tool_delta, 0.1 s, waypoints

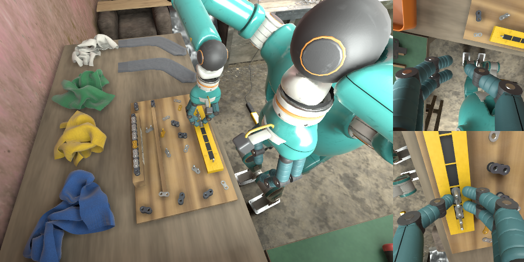R 17 503 436, -10 99 -2, -99 -10 -14, 11, tips 0 -15 146, 12 13 147, -12 14 147. L 125 326 172, 0 100 0, -38 0 93, 16, tips 0 17 145, 12 -16 147, -12 -16 147. Base. Camera 550, 0 79 61, 100 -1 0

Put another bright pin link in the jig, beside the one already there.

R500500499500500500504t500496499i500502500m500501500 L500500499499500500501t500501500i500500499m500500499 B500500500
